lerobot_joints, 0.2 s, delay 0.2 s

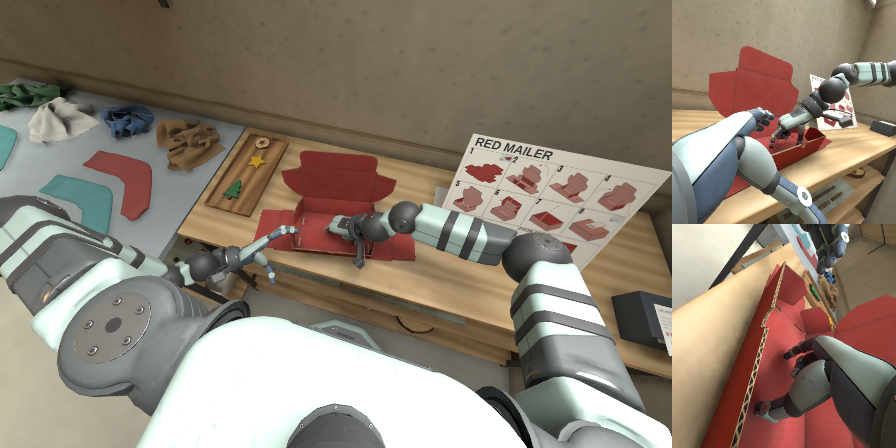R joints 70 13 82 94 38 23 -106, 414 100 793, 12 -3 -99, 22 97 0, 47, tips 11 -1 104, 13 81 104, 5 37 63, -8 34 55. L joints 84 78 12 120 -53 -27 -67, 282 198 877, 0 -92 -38, -96 10 -24, 81, tips 12 30 89, 18 -109 91, 3 -110 91, -11 -110 89. Torso joints 747. Base. Head 18 62. Camera 110 20 1462, 45 14 -88, 30 -95 0
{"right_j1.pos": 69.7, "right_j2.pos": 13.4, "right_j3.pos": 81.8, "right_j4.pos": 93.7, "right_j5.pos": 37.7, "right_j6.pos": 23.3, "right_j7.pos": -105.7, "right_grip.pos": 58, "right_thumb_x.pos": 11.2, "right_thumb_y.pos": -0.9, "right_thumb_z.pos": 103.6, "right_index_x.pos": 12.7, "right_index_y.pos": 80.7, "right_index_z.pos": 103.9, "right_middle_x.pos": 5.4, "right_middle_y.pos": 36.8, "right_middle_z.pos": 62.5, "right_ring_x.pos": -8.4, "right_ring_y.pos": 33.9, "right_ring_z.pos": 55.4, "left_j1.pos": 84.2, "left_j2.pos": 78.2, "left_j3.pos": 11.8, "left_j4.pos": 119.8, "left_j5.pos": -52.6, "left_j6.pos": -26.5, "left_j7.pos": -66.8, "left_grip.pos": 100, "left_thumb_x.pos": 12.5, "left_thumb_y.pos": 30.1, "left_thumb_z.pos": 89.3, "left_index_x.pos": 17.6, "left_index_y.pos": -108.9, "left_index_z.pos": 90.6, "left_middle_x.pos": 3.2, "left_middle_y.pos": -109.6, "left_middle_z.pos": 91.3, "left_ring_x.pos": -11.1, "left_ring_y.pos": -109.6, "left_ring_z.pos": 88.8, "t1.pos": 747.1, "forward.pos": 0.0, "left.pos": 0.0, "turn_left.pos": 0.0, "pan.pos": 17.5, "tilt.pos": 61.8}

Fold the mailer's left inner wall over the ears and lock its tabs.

{"right_j1.pos": 68.3, "right_j2.pos": 13.7, "right_j3.pos": 80.9, "right_j4.pos": 92.5, "right_j5.pos": 35.3, "right_j6.pos": 22.6, "right_j7.pos": -108.0, "right_grip.pos": 40, "right_thumb_x.pos": 12.5, "right_thumb_y.pos": 9.3, "right_thumb_z.pos": 103.8, "right_index_x.pos": 13.3, "right_index_y.pos": 78.1, "right_index_z.pos": 105.1, "right_middle_x.pos": 5.4, "right_middle_y.pos": 36.8, "right_middle_z.pos": 62.6, "right_ring_x.pos": -8.3, "right_ring_y.pos": 34.0, "right_ring_z.pos": 55.4, "left_j1.pos": 111.5, "left_j2.pos": 83.6, "left_j3.pos": -2.8, "left_j4.pos": 119.1, "left_j5.pos": -35.9, "left_j6.pos": -30.4, "left_j7.pos": -73.9, "left_grip.pos": 100, "left_thumb_x.pos": 12.9, "left_thumb_y.pos": 30.7, "left_thumb_z.pos": 89.3, "left_index_x.pos": 17.7, "left_index_y.pos": -109.5, "left_index_z.pos": 90.2, "left_middle_x.pos": 3.1, "left_middle_y.pos": -109.5, "left_middle_z.pos": 91.4, "left_ring_x.pos": -10.8, "left_ring_y.pos": -109.8, "left_ring_z.pos": 88.9, "t1.pos": 748.0, "forward.pos": 0.0, "left.pos": -0.2, "turn_left.pos": 0.0, "pan.pos": 17.5, "tilt.pos": 61.8}
